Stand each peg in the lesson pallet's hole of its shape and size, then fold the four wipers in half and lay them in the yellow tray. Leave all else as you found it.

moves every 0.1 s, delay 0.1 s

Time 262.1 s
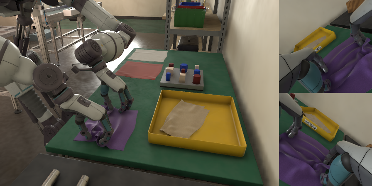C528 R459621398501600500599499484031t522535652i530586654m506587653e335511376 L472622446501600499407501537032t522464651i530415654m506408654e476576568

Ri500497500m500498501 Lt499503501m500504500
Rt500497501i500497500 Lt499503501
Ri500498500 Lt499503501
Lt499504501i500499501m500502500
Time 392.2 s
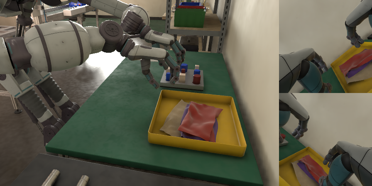C528 R519584436536593491593463492040t521528653i530588655m506588654e376547383 L532585481537592491415538536040t521472653i530412655m506411655e491553614

R482498546501500503500 L482499547501499504500e492497543
R482499546501500503500 L482499547501500504500e491496544
R483498545500500503500 L483498547501500503500e489495544
R483499546500500504500 L482499547501499503500e487495544
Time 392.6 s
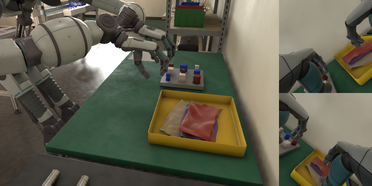C528 R511583455533594492594466492040t521528653i530588655m506588654e382553386 L524584501533594492413534536040t521472653i530412655m506411655e487552633

R483497545501500504500 L482499547501499504500e485493544
R483498545501501504500 L482499547502500504500e483491544
R484500546 L483499547502500504500e481490545
R488501548500500503500 L486500548e478488546
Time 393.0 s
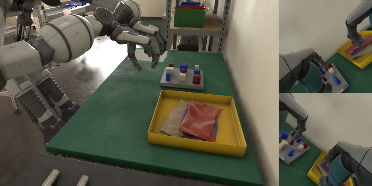C528 R504583474529596493595471491040t521528653i530588655m506588654e392560392 L516584520529595493412530536040t521472653i530412655m506411655e480549651

R492503549500500504500 L490503549501499503500e475487548
R496503549500500504500 L494504550501499504500e473484548
R500504549500501503500 L498504551501499504500
R501506549501501503500e543512532 L500505550501500504500
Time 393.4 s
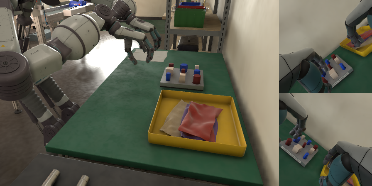C528 R500584494525597494596475490040t521528653i530588655m506588654e408569404 L512584541525597495410526536040t521472653i530412655m506411655e469543671

R502506549501500503500e544500530 L501505550500500503500
R501505548500500503500e544496530 L502506550500500503500
R501505548500500503500e542498534 L502506550501499503500
R501506549501500503500e542493533 L502506550501500503500
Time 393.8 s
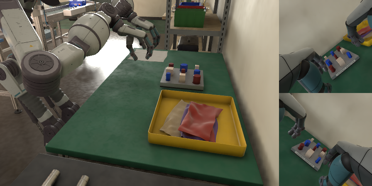C528 R501586515521598494597479489040t521528653i530588655m506588654e426569417 L512587562521598495409522536040t521472653i530412655m506411655e453534689

R502505549501500503500e546479530 L502506550500500503500
R502505548501500503500e548467529 L502506550500500504500
R501505548501501503500e548461531 L501506550500499504500
R501505548501501504500e546459535 L502506550500499503500
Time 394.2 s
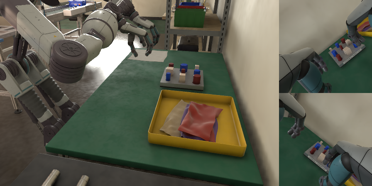C528 R502589535517598495598482489040t521528653i530588655m506588654e445557430 L513589582517599496408517536040t521472653i530412655m506411655e436523702

R501505548501500504500e543458537 L502506550501500503500
R502505548501500503500e540456540 L502506550501500503500
R503506548501500503500e537454544 L502506550500499503500
R504506548501500503500e530465546 L504507549500499503500
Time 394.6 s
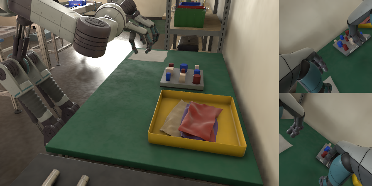C528 R502591555513599496598487487040t521528653i530588655m506588654e463539448 L513592603513599498407513535040t521472653i530412655m506411655e421513710

R505507547501500503500 L506508550
R507509547501500503500 L508509549501500503500
R509509546501500503500 L509509548501500503500
R510509547501500503500 L511510547500500503500
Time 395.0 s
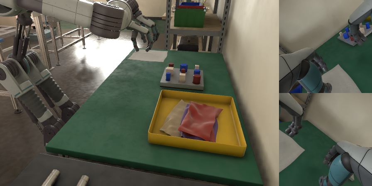C528 R504595575508600497599491487040t521528653i530588655m506588654e470537467 L516595624509600499407509535040t521472653i530412655m506411655e411506713

R510510547501500502500e505513545 L511511548500499503500
R510510547502500502500e501520544 L511511548501499502500
R510512545502501502500e499519543 L510512546501500502500
R509517539501501502500e498514539 L509516541501500502500
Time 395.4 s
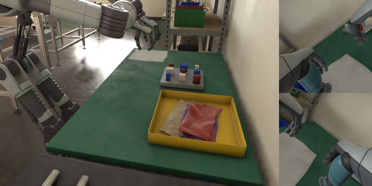C528 R508599595503600498599496486040t521528653i530588655m506588654e471543487 L520600644505600499406505535040t521472653i530412655m506411655e407503714

R507523532501500501500 L509521535501499502500
R505526520501500501500 L506527522501499502500
R503526510 L503527511500500502500
R501522503501500500500 L501522503
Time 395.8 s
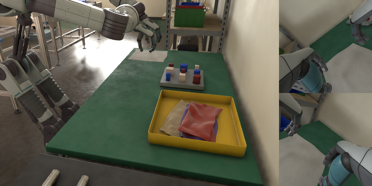C528 R511609607500600498599499485040t521528653i530588655m506588654e470548497 L523610656501600500406501534040t521472653i530412655m506411655e409505714

R500516499501500500500 L500516500501500501500
R500508499 L499508499
hold
hold
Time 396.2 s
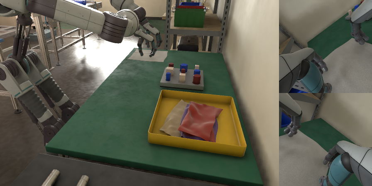C528 R511614607500600499599500485040t521528653i530588655m506588654e469550497 L523615657500600500406500534040t521472653i530412655m506411655e411506713

hold
R501503500 L500503501
R501506501 L500506502
R501509501 L500508502
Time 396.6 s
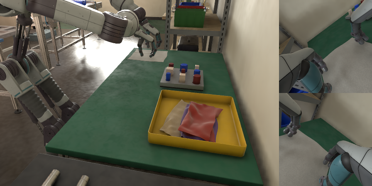C528 R511616607500600499599500485040t521528653i530588655m506588654e469550497 L523616657500600500406500534040t521472653i530412655m506411655e411507713

R501509501 L500509502500500499500
R500508500 L500509501
R500507500e497508500 L500508500
R500506500e495511499 L500506500
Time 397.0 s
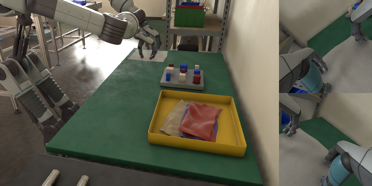C528 R512619608500600499599500486040t521528653i530588655m506588654e468552498 L523620657501600500406501534040t521472653i530412655m506411655e412508713

R500505500e494513499 L500505500
R500503500e494513499 L500503500
R499503500e495513499
R500502500e497508499 L500502501
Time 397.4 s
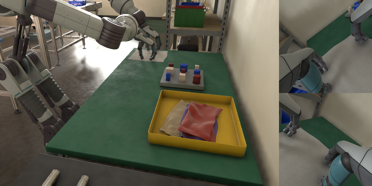C528 R512620608500600499599500485040t521528653i530588655m506588654e466557498 L523621657501600501406501534040t521472653i529412655m506411655e412508713

hold
hold
Rt500504500i500496500m500497500 Lt500496500i500503500m500504500
Rt500505500i500495500m500496500 Lt500495500i500505500m500506500
Ri500494500m500496500
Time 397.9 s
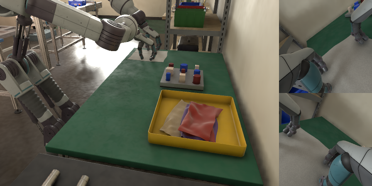C528 R512620608501600499599499485038t522529653i530587655m506587654e466558498 L523621657501600501406501534038t521472653i529412655m506413655e412508713

Rt500505500i500493500m500496501 Lt500495500i500505500m500506500
Rt500504500i500493499m500496500 Lt500495500i500505500m500506500
Rt500504500i500492499m500495500 Lt500495500i500505500m500506500
Rt500504500i500493500m500494500 L501503500t500498500i500505500m500506500
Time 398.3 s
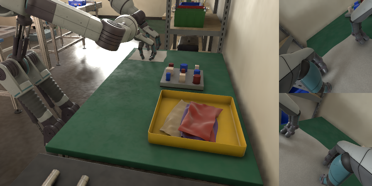C528 R512620607501600499599499485027t522535653i530581655m506583655e466558498 L522621658501600501406500534030t521470654i529419655m506420655e412508713

Rt500504500i500495500m500499500 Li500505500m500506500
Rt500505500i500495500 Li500505500m500506500
Rt499505500i500493500 Li500506500m500506500
Rt499505500 Li500506500m500506499
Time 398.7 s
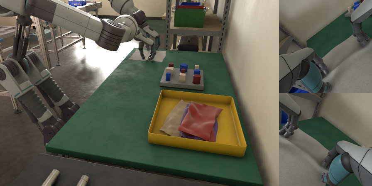C528 R512620608501600499599499485020t522538654i530575655m506581655e466558498 L523621657501600501406500534025t521471654i529424655m506427655e412508713

Rt500506499i500492499m500501500 Li500506499m500507499
Rt500506500i500490499 L500503501i500507499m500507499
Rt500506500i500491499 Li500507499
Rt500506500i500497499 Lm500505500
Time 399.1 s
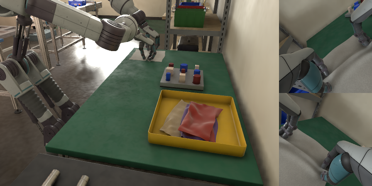C528 R512620607501600499599499485013t521542654i530570656m506582655e466558498 L523621657501600501406501534018t521471654i530430655m506435654e412508713

Rt500507499 Lt501489498i500504498m500502499
Rt500507499 Lt503473494i500514495m500506497
Rt500508499 Lt504461487i499522490m501510494
R500503500t501503499i500496499m500499500 Lt504465486i499522490m501511494
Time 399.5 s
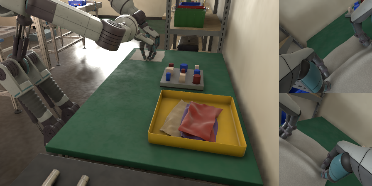C528 R512620608500600499599500485008t521547654i530569655m506582655e466558498 L523621657501600500406501534000t522457652i530438653m506439653e412509713

Rt502516494i499487496m500494498 Lt504469486i500520490m501510495
Rt504530487i499478491m500489496
Rt505539481i498473487m500487495 Lt504468486i500522490m501509496
Lm500509496
